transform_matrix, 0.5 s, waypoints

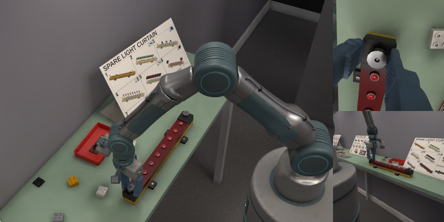R 549 196 66, 0 -1 -100, 98 -18 0, 36. Base. Camera 75 899 1276, 30 -64 -71, -91 -42 0
matrix: 0.176 0.984 0.000 0.549 0.984 -0.176 -0.009 0.196 -0.009 0.002 -1.000 0.066; gripper: 0.036
base: 0.000 0.000 0.000

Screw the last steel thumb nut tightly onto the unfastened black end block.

matrix: -0.824 0.567 0.002 0.542 0.567 0.824 -0.007 0.211 -0.005 -0.005 -1.000 0.066
